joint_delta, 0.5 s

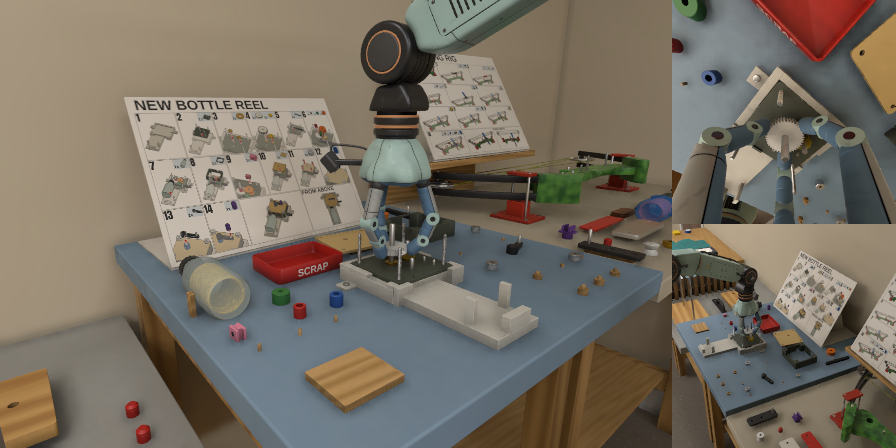R joints 7 49 60 1 64 95, 632 -83 56, 1 0 -100, -22 -98 0, 37, tips 0 -26 147, 24 14 147, -22 14 146. Torso joints 283. Base. Camera 412 456 243, 48 -84 -26, -87 -50 -1

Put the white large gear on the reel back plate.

R500510506500484500485t500503499i496498498m502498499
